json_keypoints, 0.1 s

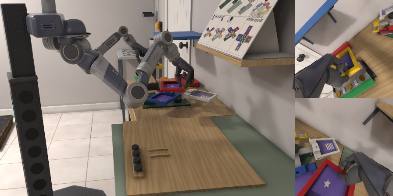R 559 -282 158, -6 7 -100, 86 -49 -9, 7, tips 15 34 125, 24 57 125, 6 56 126, -10 43 56, -22 42 51. L 630 278 166, 5 -2 -100, -92 39 -5, 7, tips 15 -34 124, 24 -56 126, 7 -57 126, -10 -43 56, -22 -42 51. Base. Camera -202 -1367 517, 44 84 -31, 88 -47 -2
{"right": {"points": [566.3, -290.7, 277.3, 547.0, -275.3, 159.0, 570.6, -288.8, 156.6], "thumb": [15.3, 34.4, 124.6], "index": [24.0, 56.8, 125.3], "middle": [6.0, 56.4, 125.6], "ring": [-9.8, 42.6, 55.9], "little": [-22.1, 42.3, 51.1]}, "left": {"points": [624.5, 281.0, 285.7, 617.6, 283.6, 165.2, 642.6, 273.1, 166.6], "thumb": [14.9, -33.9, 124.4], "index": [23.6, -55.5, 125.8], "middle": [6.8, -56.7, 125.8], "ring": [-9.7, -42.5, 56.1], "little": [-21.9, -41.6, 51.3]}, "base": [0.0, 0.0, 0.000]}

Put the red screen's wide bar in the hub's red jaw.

{"right": {"points": [564.7, -291.5, 278.5, 548.7, -277.8, 159.9, 565.9, -287.7, 158.1], "thumb": [16.2, 50.1, 119.7], "index": [22.2, 50.1, 123.5], "middle": [6.0, 49.0, 122.7], "ring": [-10.0, 42.1, 56.4], "little": [-21.5, 41.6, 51.8]}, "left": {"points": [622.3, 280.5, 287.4, 619.3, 281.7, 167.1, 637.7, 274.0, 168.2], "thumb": [16.4, -47.9, 120.3], "index": [21.6, -45.8, 121.9], "middle": [6.1, -49.2, 122.3], "ring": [-9.8, -42.3, 56.2], "little": [-21.2, -40.8, 52.1]}, "base": [0.3, 0.2, 0.000]}
